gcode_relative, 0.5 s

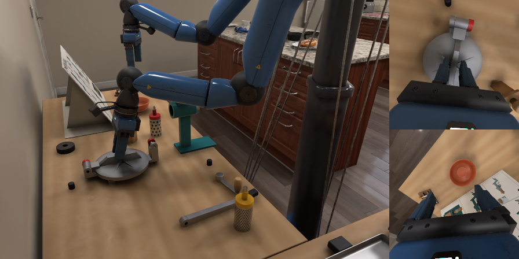R 611 -244 212, 0 0 -100, 0 100 0, 94. L 530 251 64, 23 13 -97, 48 -88 0, 28. Base. Camera 212 1005 532, 10 -89 -45, -99 -11 -1

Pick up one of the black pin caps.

T2 G91 G1 X28.6 Y27.9 Z42.1 A2.8 B-5.1 C1.6 S33.8
